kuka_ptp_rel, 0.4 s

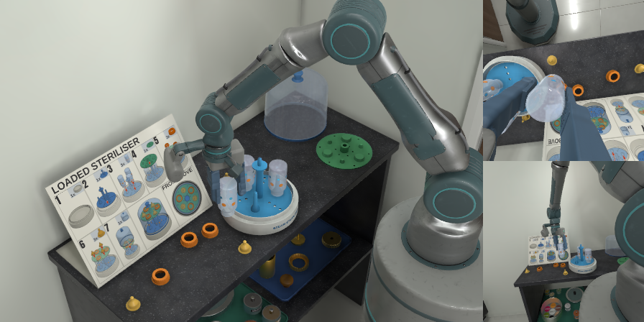R joints -20 31 107 0 41 51, 527 182 996, 1 1 -100, 52 86 1, 46. Torso joints 246. Base. Camera -221 1066 2101, 46 -60 -65, -80 -60 -1

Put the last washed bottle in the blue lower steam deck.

PTP_REL {A1 8.53, A2 -5.02, A3 4.16, A4 0.08, A5 0.68, A6 6.98}
GRIP(44.0)
